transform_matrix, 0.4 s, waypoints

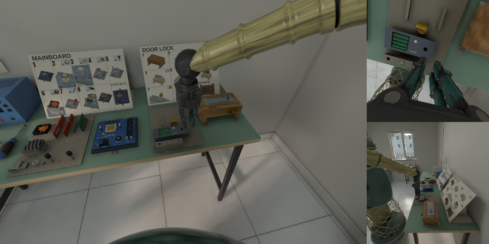R 610 73 908, 0 0 -100, 38 -93 0, 19. Camera 132 13 1343, 73 12 -68, 16 -99 0
matrix: 0.926 0.377 -0.001 0.610 0.377 -0.926 -0.004 0.073 -0.002 0.004 -1.000 0.908; gripper: 0.019

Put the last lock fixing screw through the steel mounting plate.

matrix: 0.923 0.385 -0.003 0.537 0.385 -0.923 -0.003 0.129 -0.004 0.002 -1.000 0.878
